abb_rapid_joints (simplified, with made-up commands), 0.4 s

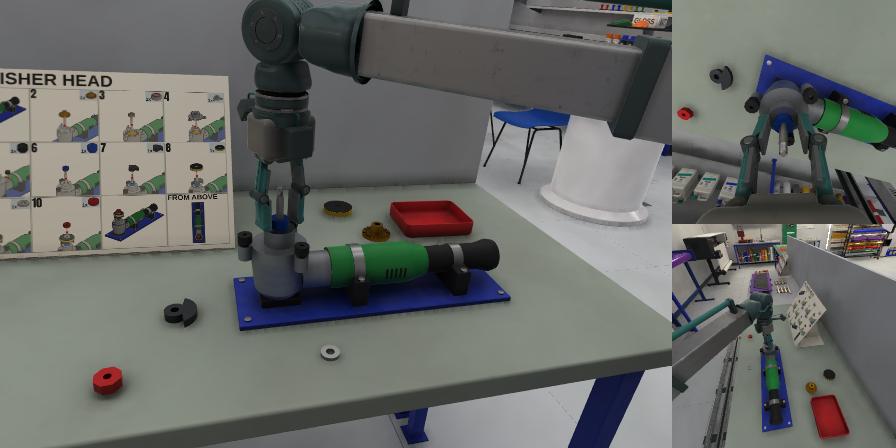R joints 38 92 224 224 0 -92 29, 762 -563 138, 0 0 -100, -92 -39 0, 36. Torso joints 687. Base. Camera 846 -4 403, -25 -86 -44, -97 25 7
MoveAbsJ [38.4,92.5,223.9,223.9,0.1,-92.4,28.6], v10, fine, tool0;
g_MoveTo 36.4;
Set_torso [686.6];
Set_base [0.0,0.0,0.0];

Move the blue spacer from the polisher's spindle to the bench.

MoveAbsJ [38.3,92.5,224.1,224.1,0.1,-92.4,28.7], v10, fine, tool0;
g_MoveTo 20.4;
Set_base [-0.2,0.0,0.0];
